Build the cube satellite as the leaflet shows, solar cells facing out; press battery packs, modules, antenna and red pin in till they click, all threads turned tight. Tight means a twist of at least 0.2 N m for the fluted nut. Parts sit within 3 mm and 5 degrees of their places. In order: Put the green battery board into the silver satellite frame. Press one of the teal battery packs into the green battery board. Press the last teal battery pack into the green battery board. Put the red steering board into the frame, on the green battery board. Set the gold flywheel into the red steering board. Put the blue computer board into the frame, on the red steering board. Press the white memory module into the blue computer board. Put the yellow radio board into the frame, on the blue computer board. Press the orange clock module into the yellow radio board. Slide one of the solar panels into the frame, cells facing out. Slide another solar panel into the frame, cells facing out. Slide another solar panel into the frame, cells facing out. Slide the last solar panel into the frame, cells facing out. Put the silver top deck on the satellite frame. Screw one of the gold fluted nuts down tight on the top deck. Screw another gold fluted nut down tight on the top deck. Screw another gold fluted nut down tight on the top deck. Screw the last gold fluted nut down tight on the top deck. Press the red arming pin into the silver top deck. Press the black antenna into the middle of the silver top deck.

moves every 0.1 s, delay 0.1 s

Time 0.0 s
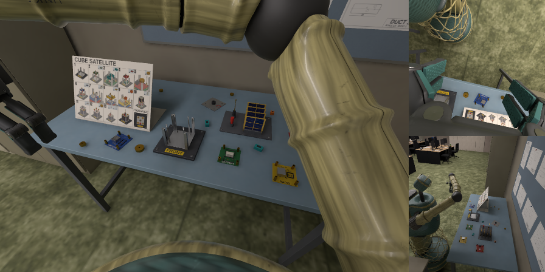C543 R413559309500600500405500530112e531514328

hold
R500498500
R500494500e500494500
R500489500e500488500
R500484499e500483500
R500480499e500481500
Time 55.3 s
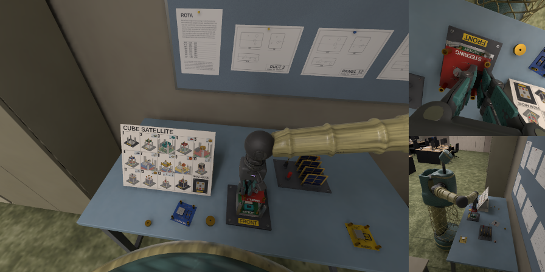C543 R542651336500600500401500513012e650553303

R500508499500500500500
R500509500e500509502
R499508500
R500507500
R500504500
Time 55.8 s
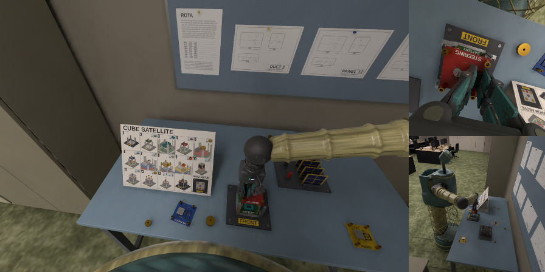C543 R542655336500600500401500514012e650557304

hold
hold
R499512500
R499524500
R500529500
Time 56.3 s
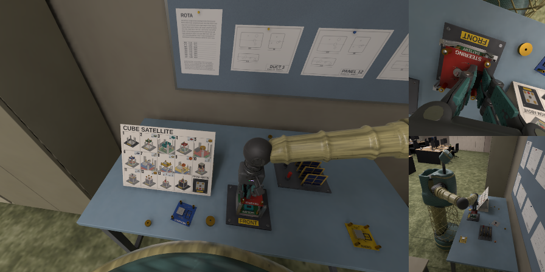C543 R542657337500600501401500514012e649558305

R500527500e498520505
R499519500e498515504
R499512500
R500505500
hold
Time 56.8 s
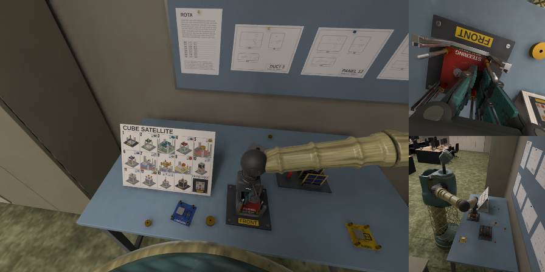C543 R542671336500600500401500514012e648566308

hold
hold
R499500500500500500510
R499500500500500500508
hold
R500500500
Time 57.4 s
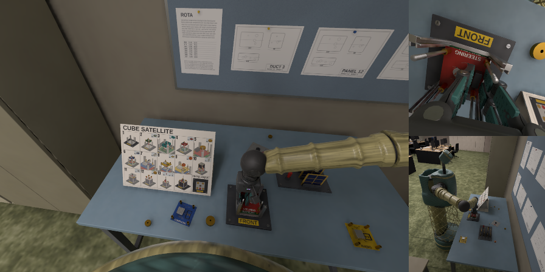C543 R542671336500600500401500514021e648566308

R500494500
R500484500
R500472499
R500461499e505478491
R495457497500502500500e502477493
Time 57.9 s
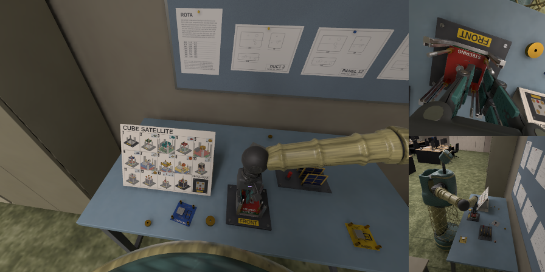C543 R542665336500600501401500514020e649561306

R486462493499506500500e494478501
R475475488499511500500e483484512
R463491482500515500500e473493524
R457505478499518500540e466502532
R456511478499519500540e463506534
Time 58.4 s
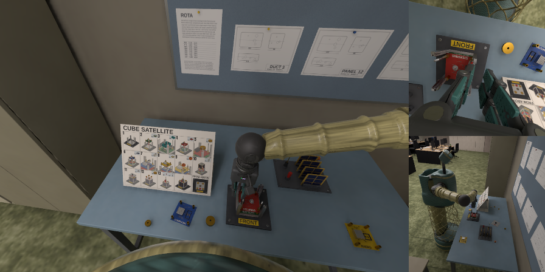C543 R532649331500600501404500529020e643552310

R459516479500518500539e461512533
R461522479500517500500e461518532
R467528483500515501500e465524527
R475534488500511501500e473528521
R484534492500507501500e482529514
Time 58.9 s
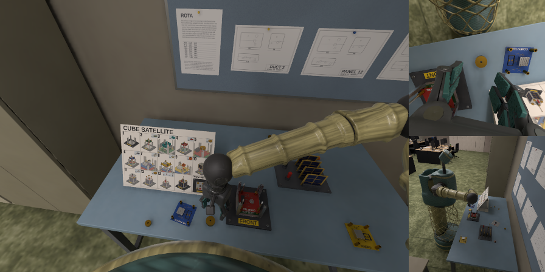C543 R510660320501600500419501559064e622560328

R492528495
R497519498
R499511500
R500506500500501500500
hold
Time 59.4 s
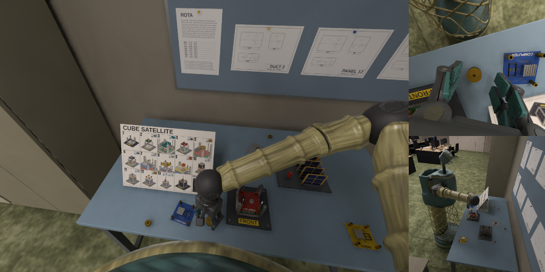C543 R505672318500600500423500564064e615570332

hold
hold
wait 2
R501500500
hold
hold
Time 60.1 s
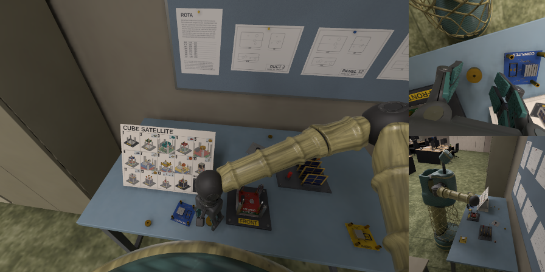C543 R506673318500600500424500565064e616570332

hold
R500508499500500500486
R500516498
R500518498
R500515499
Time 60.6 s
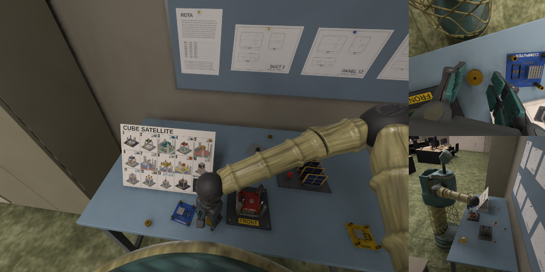C543 R506677317500600500424500565050e615573333

R501513499e501512500
R501510500
R500506500
hold
hold
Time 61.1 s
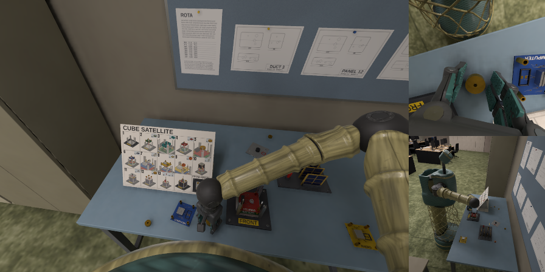C543 R506683317500600500424500565050e614578333

R500499500500499500460
R500499500500499500460
R500500500500500500460
R500500500500500500464
hold
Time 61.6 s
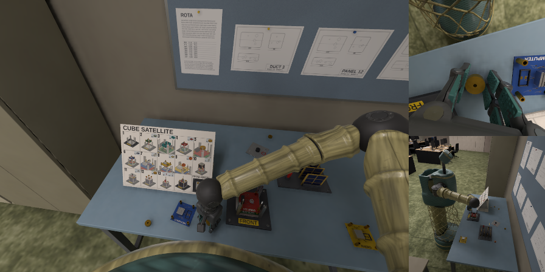C543 R506683317500600500423500564036e614577333

hold
R500489500
R501476501500501500500
R504464502500503500500e511476493
R508457503500506500500e517473489
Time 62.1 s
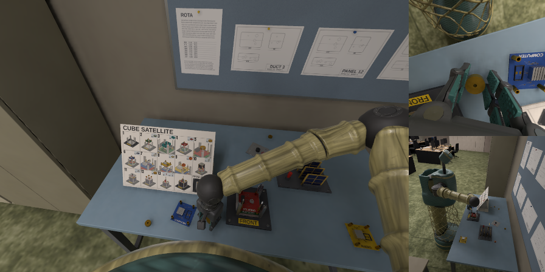C543 R507676317500600500424500565036e616573332

R515455506500510500500
R523458510500515500500
R531466513500521500500
R537473516499526500500
R541480518499529499500e539490467
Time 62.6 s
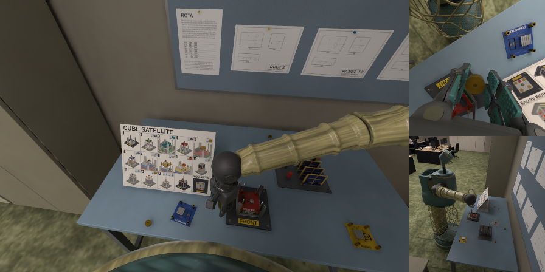C543 R519654322499600500446499584036e630558322

R543486519500529499500e539495465
R544490519500530499500e537496464
R542492518500529499500
R534496515500523499500
R524500511500517500500
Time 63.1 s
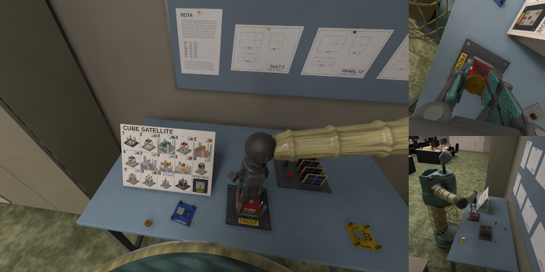C543 R542648333500600500498500600036e651554302

R515503508500511500500
R509504504500506499500
R504505502501503499500
R501504501
R500501500500501500500
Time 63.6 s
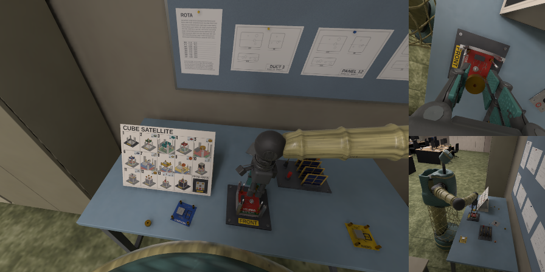C543 R549650335500600500513500599036e656555297

hold
hold
R499500500
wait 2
R499506499
R499515499
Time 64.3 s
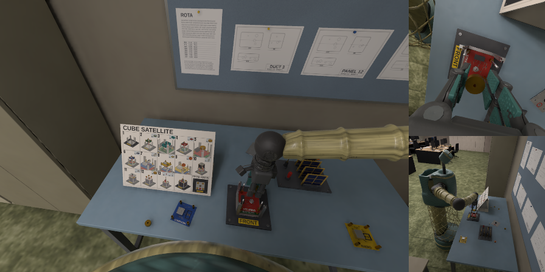C543 R549650335500600500514500599036e656555297

R499524500e498517506
R499529501e498520507
R500527500e498516506
R500521500e499512504
R500513500e499510502
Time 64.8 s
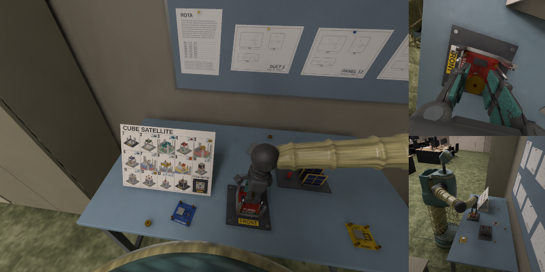C543 R548664335500600500514500599036e655564300

R500507499e499506501
hold
R499500500
hold
hold
